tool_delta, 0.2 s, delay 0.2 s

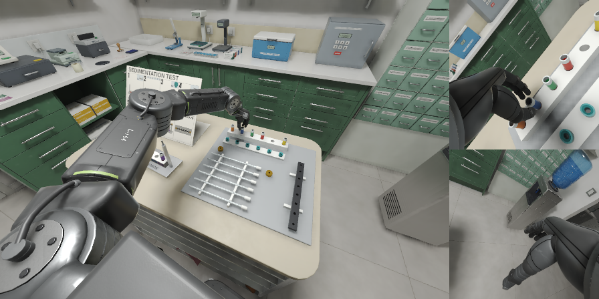R 474 279 67, 0 100 0, 85 0 53, 81, tips 13 -10 103, 18 89 104, 3 90 105, -11 90 102, -24 88 86. L 83 466 622, 0 100 -1, -62 0 -79, 22, tips 12 -22 104, 20 -57 106, 6 -57 105, -9 -34 55, -18 -32 50. Base. Head 29 45. Camera 1396, 0 71 71, 100 0 0

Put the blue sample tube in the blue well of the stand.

R500500500500500500500m500500500r500500500 L499499515501500500501t500500500m500500500r500500500l500500500 B500500500 E500500
